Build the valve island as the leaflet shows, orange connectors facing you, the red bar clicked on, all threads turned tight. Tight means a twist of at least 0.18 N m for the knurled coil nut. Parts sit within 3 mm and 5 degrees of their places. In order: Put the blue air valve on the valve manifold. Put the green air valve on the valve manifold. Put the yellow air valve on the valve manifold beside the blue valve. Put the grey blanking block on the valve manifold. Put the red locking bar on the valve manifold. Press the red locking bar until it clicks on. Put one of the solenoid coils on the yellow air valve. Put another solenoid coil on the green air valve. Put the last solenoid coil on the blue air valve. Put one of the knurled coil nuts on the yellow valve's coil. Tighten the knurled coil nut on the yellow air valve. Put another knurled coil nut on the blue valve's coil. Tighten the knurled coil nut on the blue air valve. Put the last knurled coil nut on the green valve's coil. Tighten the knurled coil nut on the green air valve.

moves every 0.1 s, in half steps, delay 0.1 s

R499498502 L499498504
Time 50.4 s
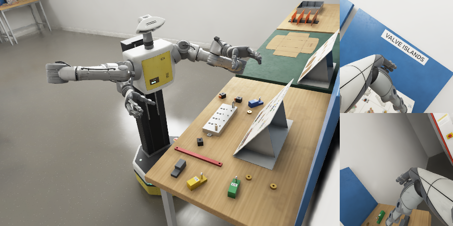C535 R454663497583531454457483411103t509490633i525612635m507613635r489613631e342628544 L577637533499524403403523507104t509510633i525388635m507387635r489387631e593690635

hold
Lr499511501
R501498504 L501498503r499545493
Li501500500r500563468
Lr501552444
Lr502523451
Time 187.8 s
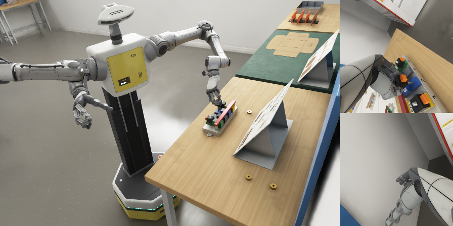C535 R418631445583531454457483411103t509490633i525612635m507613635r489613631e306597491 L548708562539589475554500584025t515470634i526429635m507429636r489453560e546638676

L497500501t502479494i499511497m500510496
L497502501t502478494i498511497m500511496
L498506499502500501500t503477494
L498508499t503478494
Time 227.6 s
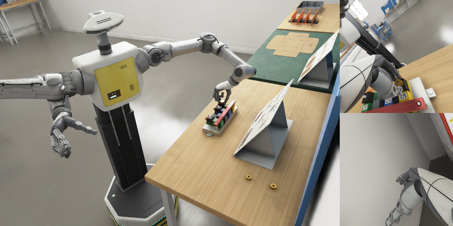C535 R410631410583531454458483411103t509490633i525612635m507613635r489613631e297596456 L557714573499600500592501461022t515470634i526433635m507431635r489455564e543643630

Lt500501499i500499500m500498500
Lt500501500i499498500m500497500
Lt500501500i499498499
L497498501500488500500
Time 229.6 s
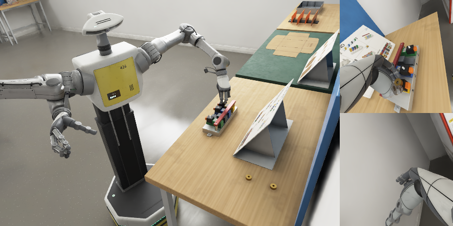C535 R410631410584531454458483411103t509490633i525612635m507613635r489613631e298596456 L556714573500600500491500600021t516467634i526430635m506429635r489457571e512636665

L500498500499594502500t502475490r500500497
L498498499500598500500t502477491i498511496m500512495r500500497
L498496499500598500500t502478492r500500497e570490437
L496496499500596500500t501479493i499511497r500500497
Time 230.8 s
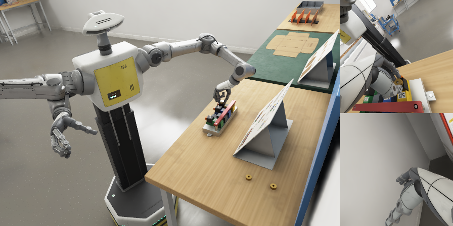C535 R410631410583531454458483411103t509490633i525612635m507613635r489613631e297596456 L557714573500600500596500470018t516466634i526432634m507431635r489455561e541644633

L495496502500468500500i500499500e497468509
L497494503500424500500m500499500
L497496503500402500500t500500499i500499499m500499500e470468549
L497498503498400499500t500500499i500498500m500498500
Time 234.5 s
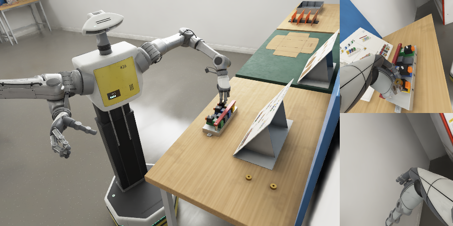C535 R410631410583531454458483411103t509490633i525612635m507613635r489613631e298596455 L557714573500600500503500600016t516465634i527434635m506433635r489454560e512644665

L499498497502586501500t504465484i496518493
L499498497502576501500t504465484
L498496499500544500500t504465484
Lt504465484
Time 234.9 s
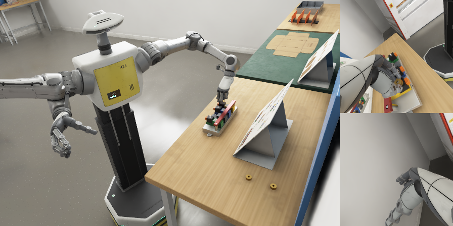C535 R410631410583531454458483411103t509490633i525612635m507613635r489613631e298596455 L557714573500600500561500579016t516465634i526433635m507433635r489454560e524646654

Lt503465484
Lt503465484
Lt503465484
Lt503465484
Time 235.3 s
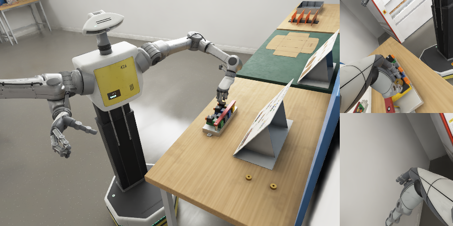C535 R410631410583531454458483411103t509490633i525612635m507613635r489613631e298596456 L557714573500600500563500578016t516465634i526433635m507433635r489454560e524646654

L496498499500506500500t503465484
L498498499500518500500t503466484
L498498499500526500500t503466484
L498498499500518500500t503465484
Lt503465484
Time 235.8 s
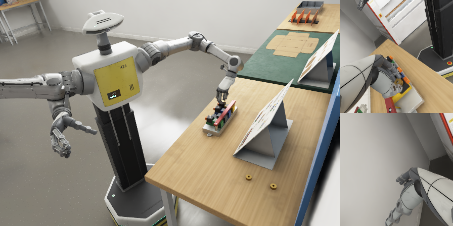C535 R410631410583531454458483411103t509490633i525612635m507613635r489613631e298596455 L557714573500600500570500571016t516465634i526433635m507433635r489454560e526646652

Lt503465484
Lt503465484
Lt503465484i496519493
Lt503465484
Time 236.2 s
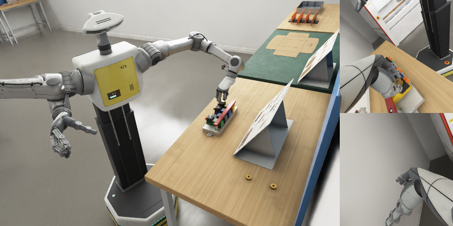C535 R410631410583531454458483411103t509490633i525612635m507613635r489613631e298596456 L557714573500600500572500569016t516465634i526433635m507433635r489454560e527646651

L496496499501508498500t503465484
L496498499501528498500t503465484i497520492
L496498499500542500500t503465484
L498496499500530500500t503465484
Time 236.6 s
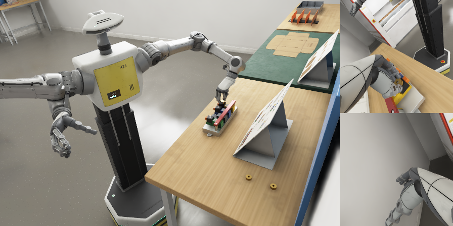C535 R410631410583531454458483411103t509490633i525612635m507613635r489613631e298596455 L557714573500600500580500560016t516465634i525433635m506433635r489454560e528646650

Lt502465484
Lt502465484
L496498499500502500500t502465484
Lt502465484
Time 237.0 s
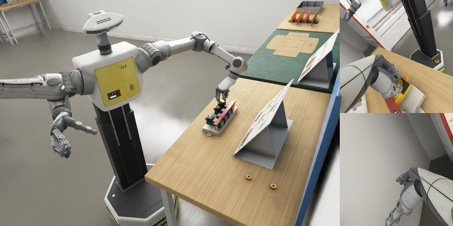C535 R410631410583531454458483411103t509490633i525612635m507613635r489613631e298596456 L557714573500600500584500554016t516465634i525433635m506433635r489454560e530646647

Lt502465484
L496498499500508500500t502465484
L496498499500528500500t502465484
L496498499500542500500t502465484
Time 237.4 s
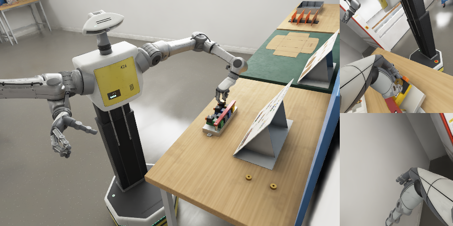C535 R410631410583531454458483411103t509490633i525612635m507613635r489613631e298596456 L557714573500600500586500550016t516465634i525433635m506433635r489454560e531646647

L496496499501530498500t502465484
L496496499t502465484
L496496501500504500500t501465484
Lt501465484
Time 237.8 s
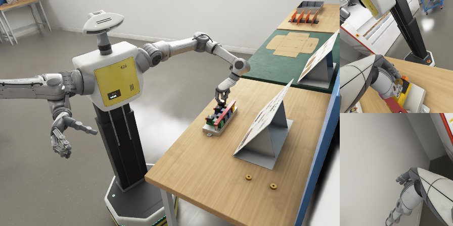C535 R410631410583531454458483411103t509490633i525612635m507613635r489613631e298596456 L557714573500600500593500536016t516465634i525432635m506433635r489454560e534645643

Lt501465484
Lt501465484
L494498498501506498500t501465484
L496498499501518498500t501465484
L496496499500526500500t501465484
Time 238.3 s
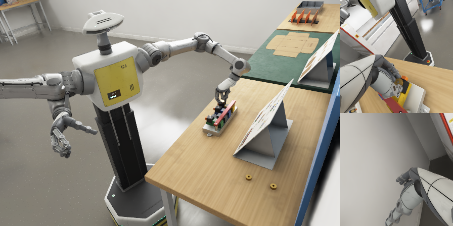C535 R410631410583531454458483411103t509490633i525612635m507613635r489613631e297596456 L557714573501600500595499531016t516465634i525432635m506434635r489454560e535646642

L496496499500520500500t501465484
Lt501464484m500515493
Lt501464484
L495498502500502500500t500469487i498519493m500511495
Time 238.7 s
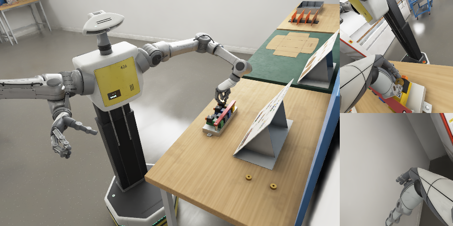C535 R410631409583531454458483411103t509490633i525612635m507613635r489613631e298596456 L557714572500600500597500523016t516465634i525432636m507435635r489454560e536646641

Lt498475491i498516495m500508497r500499500
Lt499472489i497517494m499509496
Lt499481493i498511496m499506497
Lt500495499i500503499m500501499r500501500
Lt500501500i501500500m501499500
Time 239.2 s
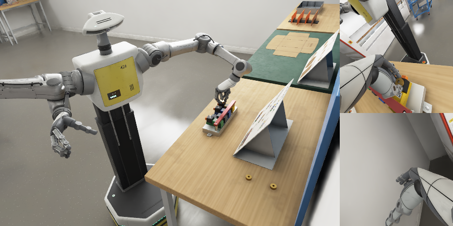C535 R410631410583531454458483411103t509490633i525612635m507613635r489613631e297596456 L557714572500600500597500523016t516466634i526432636m506435635r489453560e536646641

Li500499500
Lm500499500
Lt500500499i499499500m500498500
Lt500502499i500496500m500496500
Lt499505500i500494500m500492500r500501504
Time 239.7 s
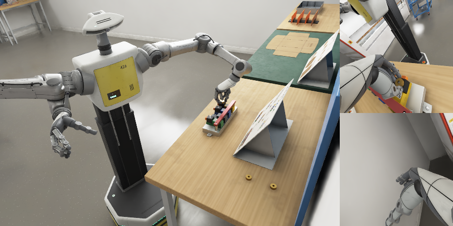C535 R410631410583531454458483411103t509490633i525612635m507613635r489613631e297596456 L557714572500600500597500523021t515469634i527431636m507433635r489454560e536646641

Lt499505500i499496500r500503507
Lt500503501r500502508
Lt500500501r500501506
Lt500499500r500500504
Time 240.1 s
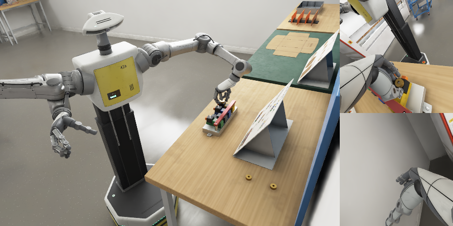C535 R410631410583531454458483411103t509490633i525612635m507613635r489613631e298596456 L557714572500600500597500523032t515474634i526425636m507426635r489457567e536646641

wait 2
Lr500500501
Lt500498500i500503500m500502500
Lt501495501i500507500m500505501
Lt501491501m500508501
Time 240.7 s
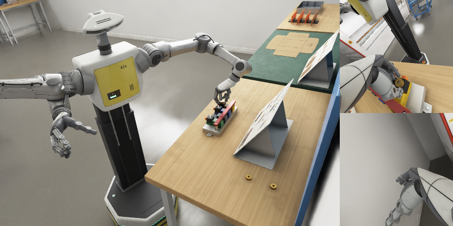C535 R410631410583531454458483411103t509490633i525612635m507613635r489613631e298596456 L557714572500600500597500523031t515473634i525426636m507426635r489457571e536646641

Lt501495500i500506500m500505500
Lt500499499i500501499m500506499
Lt501488497i499506498m500505498r500500499
Lt503473491i498512496m499510495r500500497
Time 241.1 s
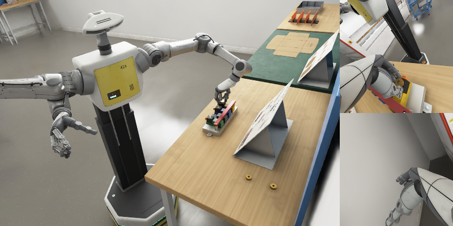C535 R410631410583531454458483411103t509490633i525612635m507613635r489613631e298596456 L557714572500600500597500523020t515469635i526431636m507434635r489457571e536646641

Lt505461484i497519494m499515493
Lt505461482i497520493m499515493r500500497
Lt505462482i497521492r500500497
Lt504463483i497520492r500500497
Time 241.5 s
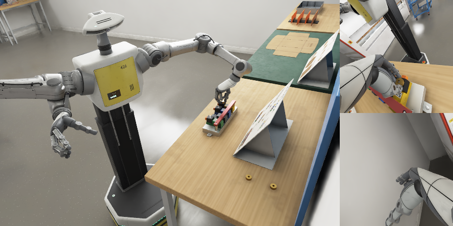C535 R410631410583531454458483411103t509490633i525612635m507613635r489613631e297596456 L557714572500600500597500522015t516465634i526432636m506436634r489457568e536646640

Lt504465484m500513493r500500497
Lt504466485i496519493m500512494r500499497
Lt502477492i497512496m500508497r500500499
Lt500495498i499503499m499502499r500500501
Lt500501500i501500500m499500500r500501502
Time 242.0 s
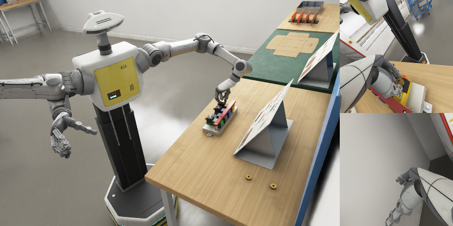C535 R410631410583531454458483411103t509490633i525612635m507613635r489613631e297596456 L557714572500600500597500523015t516465634i526432636m507436634r489456564e536646641

Li501499500m500499500
Lt500499500i500499500m500499500r500500501
Lt500499500i500498500m500498500
Lt500501499i500496500m500496500
Lt499505499i499495500m500492500r500500502
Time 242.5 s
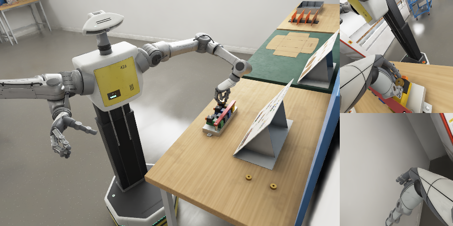C535 R410631410583531454458483411103t509490633i525612635m507613635r489613631e297596456 L557714572500600500597500523020t515469635i527430636m506435635r489457566e536646641

Li499498500r500500504
Lt500502500m500497501r500500504
Lr500500503
hold
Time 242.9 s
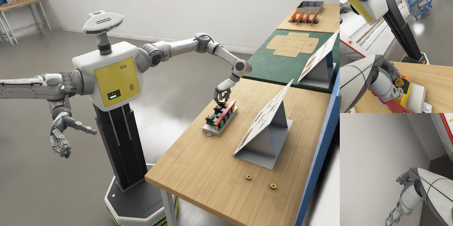C535 R410631410583531454458483411103t509490633i525612635m507613635r489613631e298596456 L557714573500600500597500523030t515473634i526427636m506427635r489457569e536646641

Lt500499500m501500500r500500501
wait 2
L496496505
L497496508500494500500e496504505
L498496506500462500500e477500530
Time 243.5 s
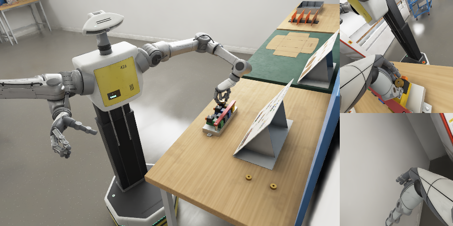C535 R410631410583531454458483411103t509490633i525612635m507613635r489613631e298596456 L557714573500600500597500523029t515472634i526427636m507427635r489457571e536646641

L497496503500426500500
L494496504500406500500e443498567
L494498504498400499500
L497500503498400499500
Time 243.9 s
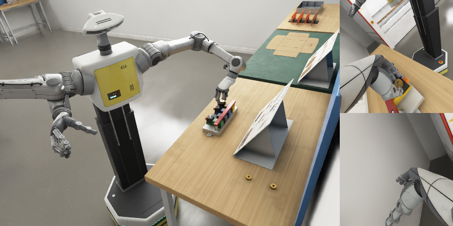C535 R410631410584531454458483411103t509490633i525612635m507613635r489613631e297596456 L557714574500600501573500568029t515472634i526427636m507427635r489457571e529645650

L497498501498406499500
L498496499498432499500
L498496499498462499500
L498498499
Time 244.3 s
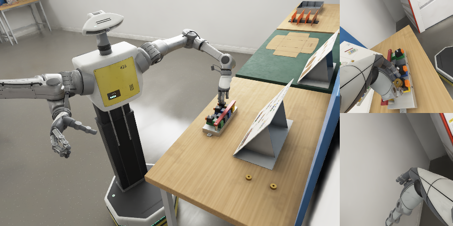C535 R410631410584531454458483411103t509490633i525612635m507613635r489613631e298596456 L557714574500600500525500597029t515472634i526427636m507427635r489457571e517644661

L498500499
L497500501
L497500501501498498500
hold
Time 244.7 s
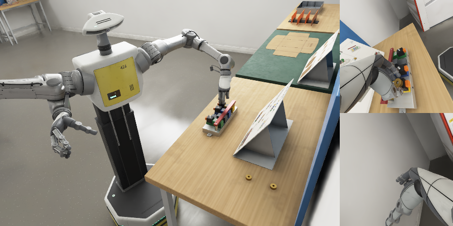C535 R410631410583531454458483411103t509490633i525612635m507613635r489613631e298596456 L557714574500600500522500598029t515472634i526427636m507427635r489457571e515644662

L497498501500500500500
L497498501
hold
hold
hold
